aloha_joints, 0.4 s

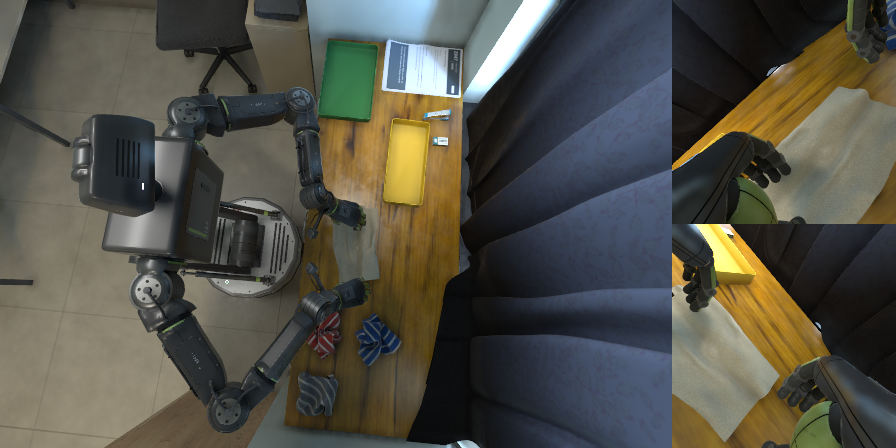R joints 84 54 -97 111 -122 50 -135, 505 -175 843, 0 2 -100, 92 39 1, 46, tips 15 16 124, 21 77 125, 4 77 125, -13 78 122, -28 79 109. L joints 65 28 -80 109 34 -81 72, 484 31 817, 0 -3 -100, -99 15 -1, 45, tips 15 -17 124, 21 -77 125, 4 -77 125, -13 -78 121, -28 -79 110. Torso joints 354. Base. Camera 467 -190 1922, -2 20 -98, 100 8 0
[1.137, 0.487, -1.396, 1.910, 0.588, -1.414, 1.251, 0.47, 0.015, -0.017, 0.124, 0.021, -0.077, 0.125, 0.004, -0.077, 0.125, -0.013, -0.078, 0.121, -0.028, -0.079, 0.110, 1.473, 0.947, -1.693, 1.929, -2.133, 0.877, -2.349, 0.47, 0.015, 0.016, 0.124, 0.021, 0.077, 0.125, 0.004, 0.077, 0.125, -0.013, 0.078, 0.122, -0.028, 0.079, 0.109, 0.354, 0.000, 0.000, 0.000]

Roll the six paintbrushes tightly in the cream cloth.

[1.083, 0.511, -1.427, 1.922, 0.515, -1.367, 1.264, 0.47, 0.015, -0.017, 0.124, 0.021, -0.077, 0.125, 0.004, -0.077, 0.125, -0.013, -0.077, 0.121, -0.028, -0.079, 0.110, 1.414, 0.821, -1.730, 1.878, -2.223, 0.824, -2.286, 0.48, 0.015, 0.016, 0.124, 0.021, 0.077, 0.125, 0.004, 0.077, 0.125, -0.013, 0.077, 0.122, -0.028, 0.079, 0.109, 0.355, 0.000, 0.000, 0.000]
